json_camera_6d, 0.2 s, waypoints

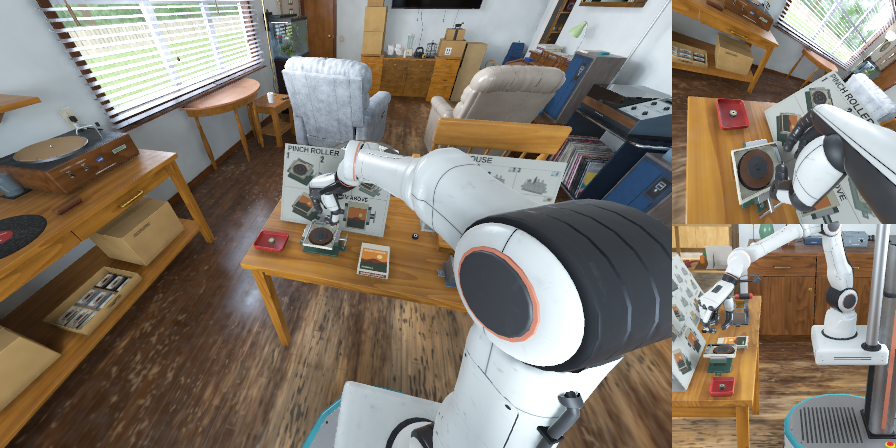R -37 -23 778, -1 72 69, -55 -58 60, 12, tips 24 43 155, 25 91 157, 9 62 105, -14 57 94, -30 56 84. Camera 658, 0 -73 -69
{"arm": {"position": [-0.037, -0.023, 0.778], "rotation": [-0.833, 0.375, -0.407, -0.553, -0.582, 0.596], "gripper": 0.012, "thumb": [0.024, 0.043, 0.155], "index": [0.025, 0.091, 0.157], "middle": [0.009, 0.062, 0.105], "ring": [-0.014, 0.057, 0.094], "little": [-0.030, 0.056, 0.084]}}

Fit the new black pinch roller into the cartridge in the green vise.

{"arm": {"position": [0.063, -0.016, 0.772], "rotation": [-0.909, 0.287, -0.303, -0.417, -0.625, 0.660], "gripper": 0.013, "thumb": [0.024, 0.042, 0.155], "index": [0.024, 0.090, 0.157], "middle": [0.008, 0.062, 0.105], "ring": [-0.014, 0.057, 0.094], "little": [-0.030, 0.056, 0.084]}}
